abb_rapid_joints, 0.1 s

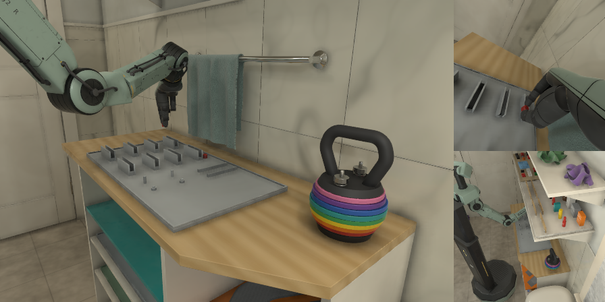R joints 22 32 77 30 -82 -47, 729 -141 125, 5 2 -100, 88 46 5, 3, tips 19 38 149, 22 68 150, 8 53 85, -13 48 76. Torso joints 642. Base. Camera -331 -515 345, 95 13 -29, 14 -99 1
MoveAbsJ [22.3,31.9,77.4,29.9,-82.0,-46.9], vmax, fine, tool0;
g_MoveTo 2.9;
Set_thumb [19.3,38.5,148.7];
Set_index [22.1,68.0,149.8];
Set_middle [8.4,52.9,85.3];
Set_ring [-13.3,48.4,75.8];
Set_torso [641.8];
Set_base [0.0,0.0,0.0];

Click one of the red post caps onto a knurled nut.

MoveAbsJ [25.8,28.6,88.9,26.3,-87.0,-37.7], vmax, fine, tool0;
g_MoveTo 0.5;
Set_thumb [20.4,49.2,145.9];
Set_index [23.7,58.2,147.0];
Set_middle [8.4,52.9,81.1];
Set_ring [-13.3,48.4,73.6];
Set_base [-0.1,0.0,0.0];
